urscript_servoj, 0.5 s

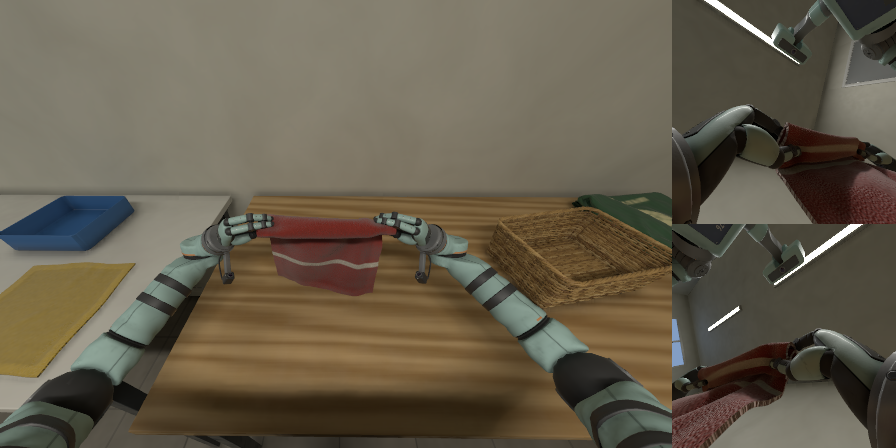R joints 46 38 -29 82 -26 82 22, 506 -82 268, 20 97 13, -51 -1 86, 0, tips 24 45 102, 17 61 105, 4 37 104. L joints 41 37 -18 82 -36 88 29, 505 128 268, 20 -97 12, 50 0 -86, 2, tips 18 -32 104, 18 -48 106, 6 -46 105. Torso joints 211. Base. Head 0 30. Camera 172 0 543, 77 0 -64, 0 -100 0
servoj([0.8061, 0.6674, -0.5059, 1.4397, -0.4498, 1.4281, 0.3817]) # right
rq_move(255) # right
set_thumb([0.024, 0.045, 0.102]) # right
set_index([0.017, 0.061, 0.105]) # right
set_middle([0.004, 0.037, 0.104]) # right
servoj([0.7238, 0.6441, -0.3103, 1.4241, -0.6212, 1.5394, 0.4981]) # left
rq_move(247) # left
set_thumb([0.018, -0.032, 0.104]) # left
set_index([0.018, -0.048, 0.106]) # left
set_middle([0.006, -0.046, 0.105]) # left
set_torso([0.211])
set_base([0.000, 0.000, 0.0000])
set_head([-0.0014, 0.5226])

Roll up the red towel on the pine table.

servoj([0.9197, 0.6484, -0.5246, 1.2788, -0.6983, 1.7800, 0.0283]) # right
set_thumb([0.018, 0.071, 0.084]) # right
set_index([0.017, 0.040, 0.098]) # right
set_middle([0.005, 0.027, 0.098]) # right
servoj([0.8528, 0.6363, -0.3509, 1.2607, -0.8533, 1.9077, 0.0786]) # left
rq_move(255) # left
set_thumb([0.017, -0.064, 0.086]) # left
set_index([0.015, -0.023, 0.093]) # left
set_middle([0.004, -0.036, 0.098]) # left
set_head([-0.0014, 0.5248])
